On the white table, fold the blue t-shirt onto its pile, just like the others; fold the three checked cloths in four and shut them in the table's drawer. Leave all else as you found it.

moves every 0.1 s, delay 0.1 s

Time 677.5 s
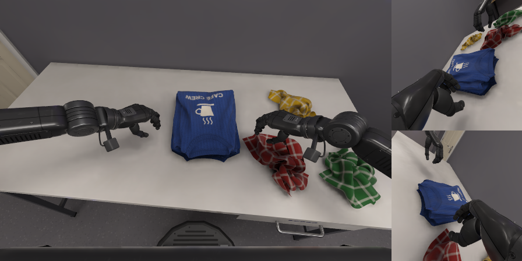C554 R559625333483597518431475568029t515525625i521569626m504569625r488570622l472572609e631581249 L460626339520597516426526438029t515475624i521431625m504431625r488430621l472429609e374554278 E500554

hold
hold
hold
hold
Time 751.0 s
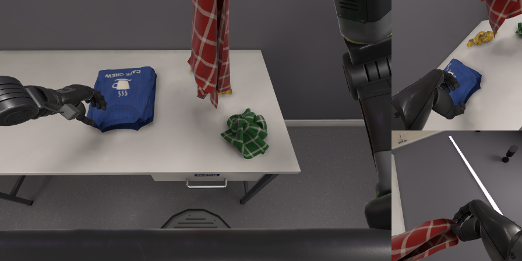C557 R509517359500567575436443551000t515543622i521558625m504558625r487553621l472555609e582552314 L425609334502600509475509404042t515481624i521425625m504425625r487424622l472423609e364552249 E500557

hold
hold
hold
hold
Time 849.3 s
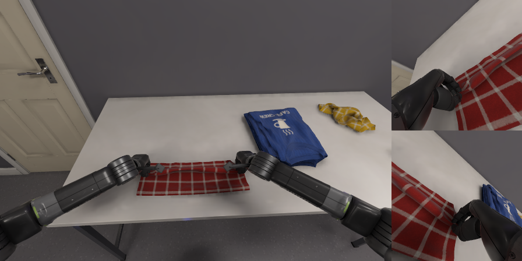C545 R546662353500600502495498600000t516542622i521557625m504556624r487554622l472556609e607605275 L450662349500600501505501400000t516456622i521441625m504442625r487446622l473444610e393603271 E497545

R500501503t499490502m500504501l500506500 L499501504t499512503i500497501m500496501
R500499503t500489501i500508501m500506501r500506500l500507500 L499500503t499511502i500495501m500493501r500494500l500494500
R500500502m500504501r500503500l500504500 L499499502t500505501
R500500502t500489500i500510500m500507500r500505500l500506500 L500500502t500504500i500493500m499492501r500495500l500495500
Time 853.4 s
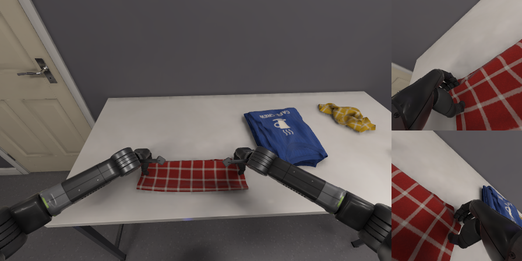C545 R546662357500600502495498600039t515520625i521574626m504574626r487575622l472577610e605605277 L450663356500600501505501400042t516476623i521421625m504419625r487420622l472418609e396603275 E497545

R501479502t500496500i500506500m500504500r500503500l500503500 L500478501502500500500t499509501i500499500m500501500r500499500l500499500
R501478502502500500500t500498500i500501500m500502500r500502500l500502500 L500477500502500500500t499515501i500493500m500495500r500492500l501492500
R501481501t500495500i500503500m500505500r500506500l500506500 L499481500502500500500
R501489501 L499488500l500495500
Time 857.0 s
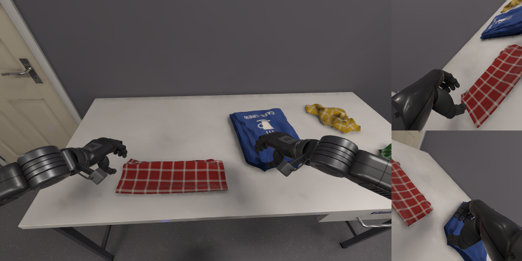C545 R558621340492598519462479590042t515518624i521575625m504576626r487576622l472578610e630575258 L438621334506598520471521407042t515482624i521425625m504424625r487424622l472422609e366575250 E497545

B501450500
B501447500
B501443500
B501440500
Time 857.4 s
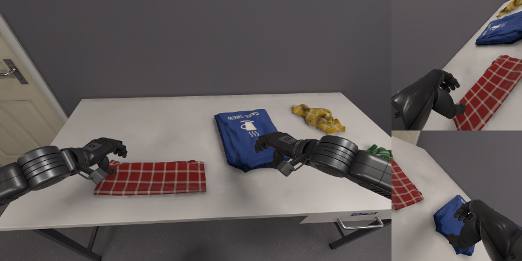C545 R557621340492598519462479590042t515518624i521575625m504576626r487576622l472578610e629575258 L438621334506598520471521407042t515482624i521425625m504424625r487424622l472422609e365575250 E497545

B501438500
B501435500
B501432500
B501431500
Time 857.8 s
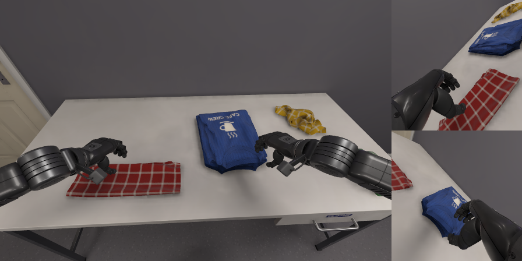C545 R558621340492598519462479590042t515518624i521575625m504576626r487576622l472578610e629575258 L438621334506598520471521407042t515482624i521425625m504424625r487424622l472422609e364575250 E497545

B502430500
B502429500
B501429500
B501428500
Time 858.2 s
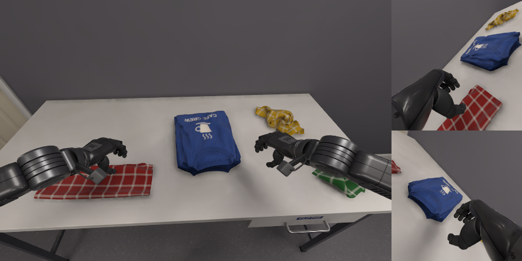C545 R557621340492598519462479590042t515518624i521575625m504576626r487576622l472578610e628575258 L437621334506598520471521407042t515482624i521425625m504424625r487424622l472422609e364575250 E497545

B501428500
B502427500
B501428500
B501428500
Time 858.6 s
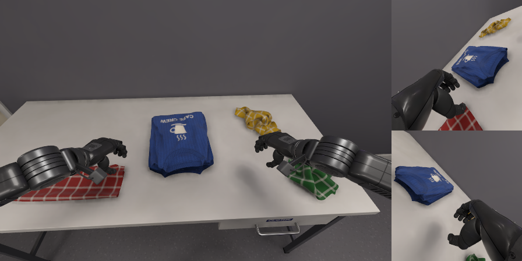C545 R557621340492598520462479590042t515518624i521575625m504576626r487576622l472578610e628575258 L438621334506598520471521407042t515482624i521425625m504424625r487424622l472422609e364575250 E497545

B501430500
B502431500
B501432500
B501436500
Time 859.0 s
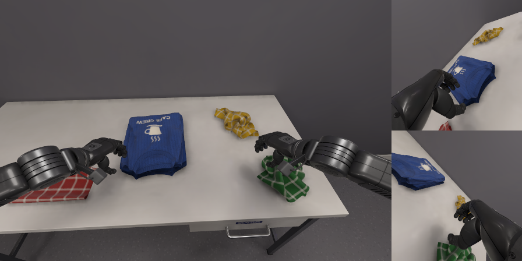C545 R557621340492598520462479590042t515518624i521575625m504576626r487576622l472578610e628575258 L437621334506598520471521407042t515482624i521425625m504424625r487424622l472422609e364575250 E497545

B501438500
B501441500
B501444500
B501446500
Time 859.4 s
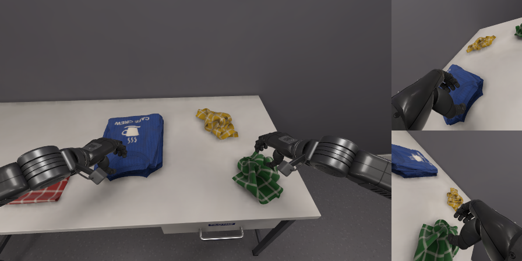C545 R557621340492598519462479590042t515518624i521575625m504576626r487576622l472578610e628575258 L437621334506598520471521407042t515482624i521425625m504424625r487424622l472422609e364575250 E497545

B501450500
B501453500
B501457500
B501461500
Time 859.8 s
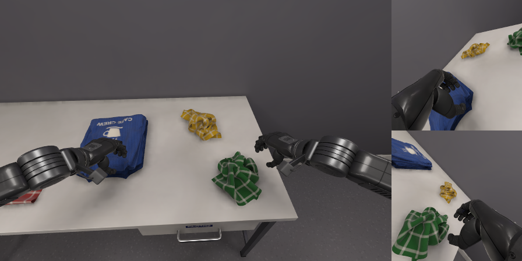C545 R557621340492598519462479590042t515518624i521575625m504576626r487576622l472578610e629575258 L437621334506598520471521407042t515482624i521425625m504424625r487424622l472422609e365575250 E497545

B501466500
B500470500
B500474500
B500479500
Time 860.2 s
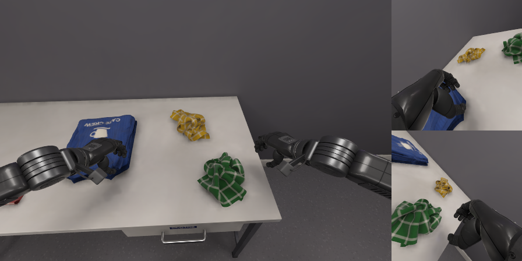C545 R557621340492598519462479590042t515518624i521575625m504576626r487576622l472578610e630575258 L437621334506598520471521407042t515482624i521425625m504424625r487424622l472422609e365575250 E497545

B501484500
B500489500
B500493500
hold
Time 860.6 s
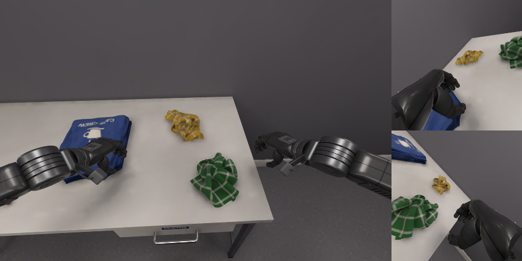C545 R557621340492598519462479590042t515518624i521575625m504576626r487576622l472578610e631575258 L437621334506598520471521407042t515482624i521425625m504424625r487424622l472422609e366575250 E497545

hold
hold
hold
hold
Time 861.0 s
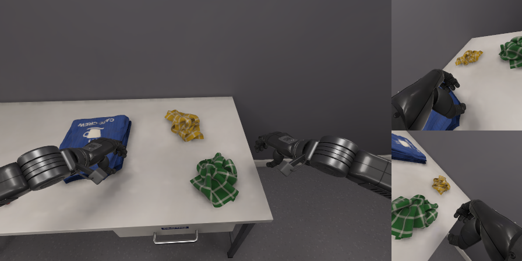C545 R557621340492598520462479590042t515518624i521575625m504576626r487576622l472578610e632575258 L438621334506598520471521407042t515482624i521425625m504424625r487424622l472422609e368575250 E497545

hold
L510508495504505498500t500499500i500501500r500501500l500502500
L519517490508511496500t500494499i500503499m500501500r500502500
L524522486510514495500t500498500i500502500m500502500
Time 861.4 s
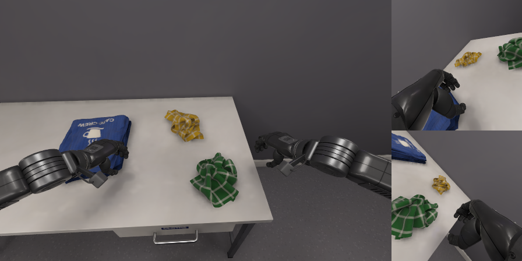C545 R557621340492598519462479590042t515518624i521575625m504576626r487576622l472578610e632575258 L440623333509597523467524409041t515481624i521426625m504424625r487424622l472423609e367575250 E497545

L524522486510515494500t500497500i500502500m500501500r500503500l500502500
L525521486510514494500t500493499i500504500m500502500
L526522487510514495500t499500500i500500501m500500501l500502500
L529521489509513495500t500496500i500502500m500502500
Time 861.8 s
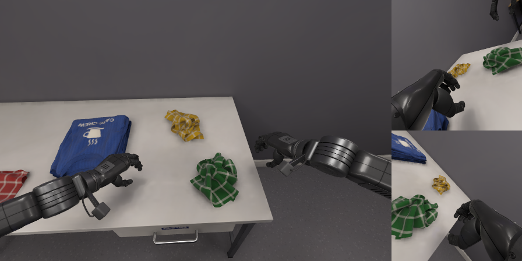C545 R557621340492598519462479590042t515518624i521575625m504576626r487576622l472578610e632575259 L451632328521592534452540422032t515475624i521429625m504426625r487427622l472425609e368580245 E497545

L532521492508512495500t500503501i500499500m500502500r500501500l500501500
L537520496506511495500i500501500m500503500
L541520498505510495500t500502500r500501500l500501500
L542520499505509495500
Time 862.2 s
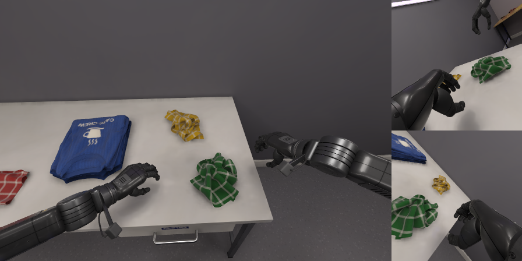C545 R557621340492598520462479590042t515518624i521575625m504576626r487576622l472578610e632575259 L465640325534586538443551435033t515477625i521429626m504429625r487428622l472426609e373592245 E497545

L542520499504509495500t500499500i500501500r500501500l500502500
L543520499504509495500m500501500
L543519500505509495500i500501500r500501500
L543520499505509495500t500499500m500501500
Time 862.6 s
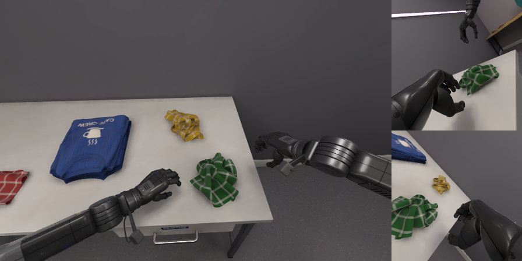C545 R557621340492598519462479590042t515518624i521575625m504576626r487576622l472578610e632575258 L483649325544581538439559446031t515476624i521430626m504430625r487429622l472428609e383605250 E497545

L540518499504509496500
L525511499
L509504500501502499500
hold
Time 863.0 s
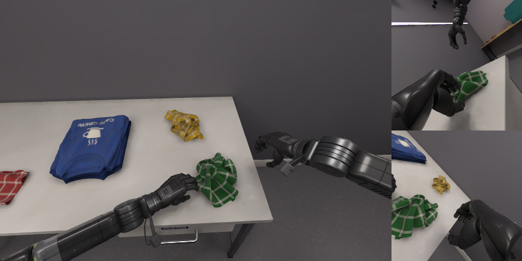C545 R557621340492598519462479590042t515518624i521575625m504576626r487576622l472578610e631575258 L496655325551577537437564455030t515476624i521431626m504430625r487430622l472428609e393614254 E497545

hold
hold
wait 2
L499499501
hold
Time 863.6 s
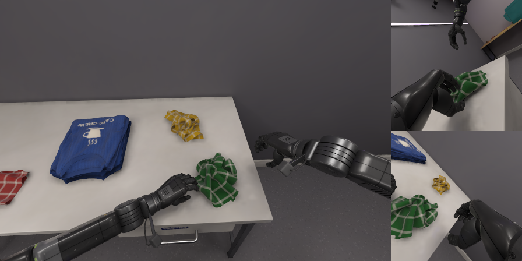C545 R557621340492598519462479590042t515518624i521575625m504576626r487576622l472578610e631575258 L496655325552577537437564455030t515476624i521431626m504430625r487430622l472428609e394614254 E497545

hold
hold
L502495504496500505500t500501500i500499500m500499500l501499500
L504491509492499511500r500499500
L505488513489499514500
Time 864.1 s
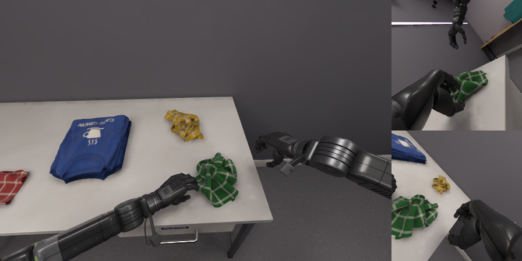C545 R557621340492598520462479590042t515518624i521575625m504576626r487576622l472578610e631575259 L497654325550579536436562454030t515476624i521431626m504430625r487430622l472428609e393613257 E497545

L504491512488499515500t500501500i500499500m500499500l500499500e500459555
L505492511489499515500t500501500r500499500e507459553
L505494510489499515500e513463548
L508497510489499515500e520467544
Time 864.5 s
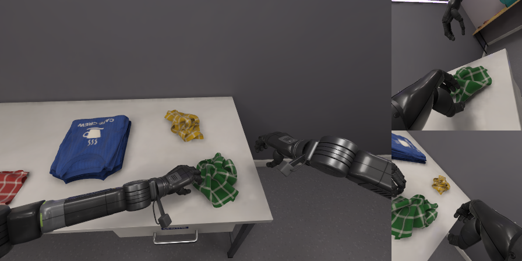C545 R557621340492598519462479590042t515518624i521575625m504576626r487576622l472578610e631575258 L498651330532592524427540445033t515477624i521429626m504429625r487429622l473427609e393598277 E497545

L508501511489499515500
L510503512489499515500
L509504511489499514500
L506501507493500509500
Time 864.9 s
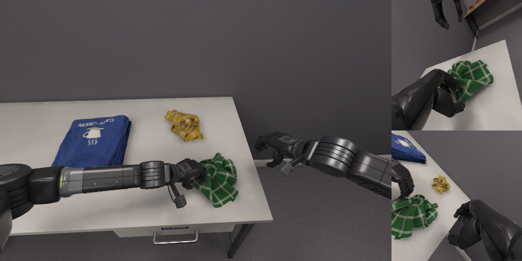C545 R557621340492598519462479590042t515518624i521575625m504576626r487576622l472578610e631576258 L501652334512599509422515440033t515477624i521429626m504429626r487428622l473426609e403586294 E497545

hold
hold
hold
hold
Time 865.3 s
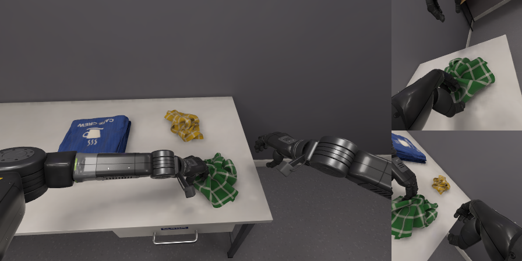C545 R557621340492598519462479590042t515518624i521575625m504576626r487576622l472578610e631576258 L502653335504600503421505439033t515477624i521429626m504429626r487428622l473426609e408582299 E497545

hold
L500499499
hold
hold
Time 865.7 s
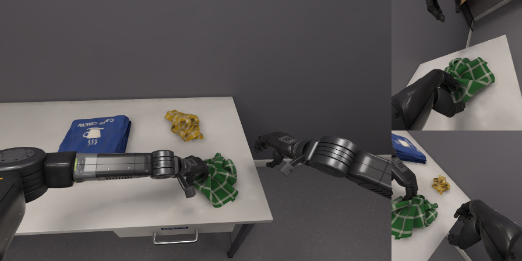C545 R557621340492598519462479590042t515518624i521575625m504576626r487576622l472578610e631576258 L502653335504600503421505439033t515477624i521429626m504429626r487428622l473426609e408582299 E497545

L499499499
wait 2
L499507500
L499515501499500501500
L499518502
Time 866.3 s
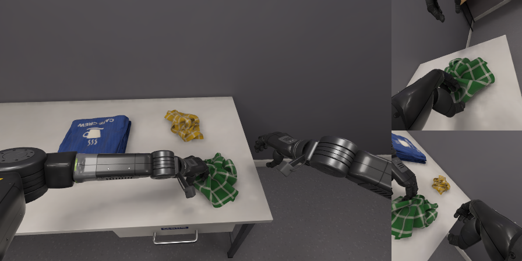C545 R557621340492598519462479590042t515518624i521575625m504576626r487576622l472578610e631576258 L502654335504600503421505439033t515477624i521429626m504429626r487428622l473426609e408583299 E497545

L500515502
L500513501
L499511500
L499508500
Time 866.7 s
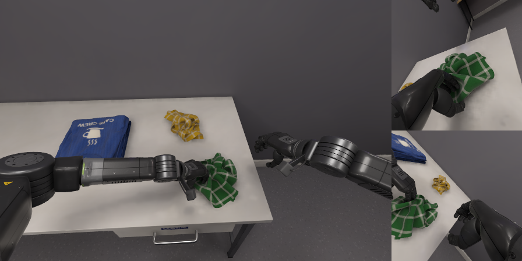C545 R557621340492598519462479590042t515518624i521575625m504576626r487576622l472578610e631576258 L502661336503600502421504439033t515477624i521429626m504429625r487428622l473426609e411586298 E497545

L499507499
hold
hold
hold
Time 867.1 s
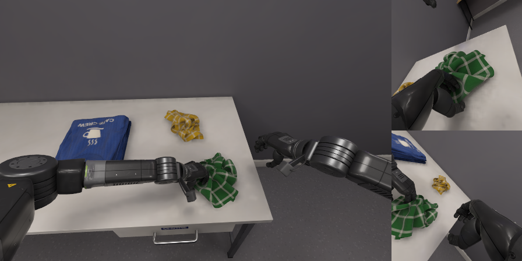C545 R557621340492598519462479590042t515518624i521575625m504576626r487576622l472578610e631576258 L502663337503600502421504439034t515478624i521429626m504429625r487428622l473426609e411587298 E497545

L498502499500500501500i500501500r500502500l500502500
Lt501495499i500504499m500501499r500507500l500507500
L497502498t501490498i500506499m500503499
Lt501489498
L497501498t501488497i500506498m500504499
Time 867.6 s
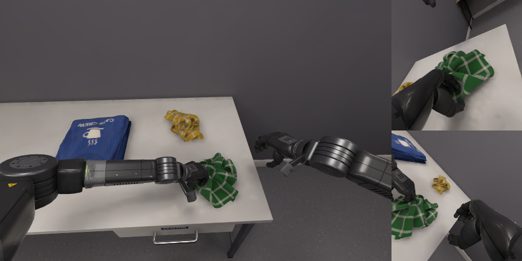C545 R557621340492598519462479590042t515518624i521575625m504576626r487576622l472578610e631576258 L502663336502600502421503439027t515474624i521432625m504430625r487434622l473432609e411587298 E497545

L497501498499500501500t501490498i500506499m500504500r500502500l500502500
L497501498i500506499
Lt500495499m500503500r500503500l500502500e501496503
L497501498t500496499i500504499m500503500r500503500l500503500
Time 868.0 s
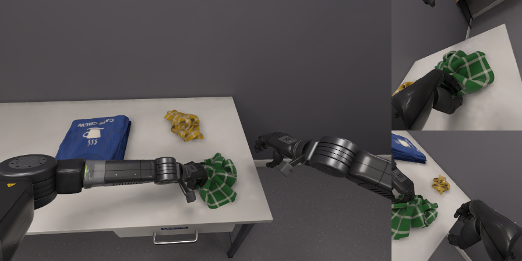C545 R557621340492598519462479590042t515518624i521575625m504576626r487576622l472578610e631576258 L502663336502600502421503439010t517462621i521439624m504435624r487436622l472435609e411587298 E497545

Lt500496499i500504499m500503500r500503500l500503500
L497500498499499501500m500503500r500503500l500503500
L497500498t500497500i500503500
Lm500502500r500502500l500502500
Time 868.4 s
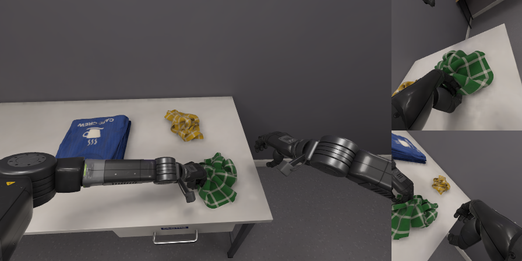C545 R557621340492598519462479590042t515518624i521575625m504576626r487576622l472578610e631575258 L501663336501600501421502439003t517458621i521443623m504438624r487440622l472438609e411586298 E497545

L498500498t500497499i500503500m500503500r500502500l500502500
L497500498t500496499i500504500r500502500l500502500
L497501498499500501500t500495499i499504499m500503500r500502500l500502500
Li499505499m500503500r500502500l500502500
